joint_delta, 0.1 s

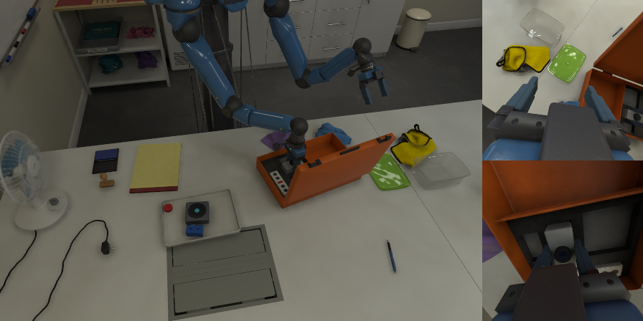R joints -28 29 74 0 -102 -55, 545 27 64, 0 0 -100, 99 -12 0, 44. L joints 30 24 119 17 -105 -16, 572 425 295, 64 4 -77, 6 -100 0, 94. Torso joints 642. Base. Camera 1293 -676 1182, -58 34 -74, 51 86 0

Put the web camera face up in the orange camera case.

R500500497500503500494
